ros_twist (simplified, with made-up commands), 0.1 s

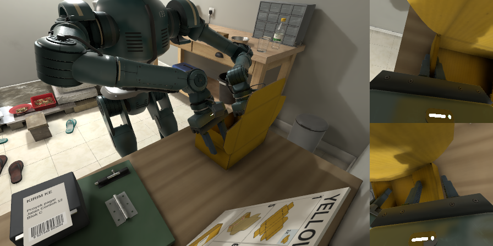R 533 -19 889, 47 18 -87, 1 -98 -19, 50. L 531 184 850, 57 2 -82, 2 -100 -1, 9. Base. Camera 797 -393 1286, -61 53 -59, 64 77 3

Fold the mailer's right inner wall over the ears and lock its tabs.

right_twist: {linear: {x: -0.001, y: -0.002, z: -0.075}, angular: {x: -0.51, y: -0.03, z: 0.00}}
right_gripper: {position: 0.034}
left_twist: {linear: {x: 0.000, y: 0.000, z: 0.000}, angular: {x: 0.00, y: 0.00, z: 0.00}}
left_gripper: {position: 0.007}
cmd_vel: {linear: {x: 0.000, y: 0.000}, angular: {z: 0.00}}
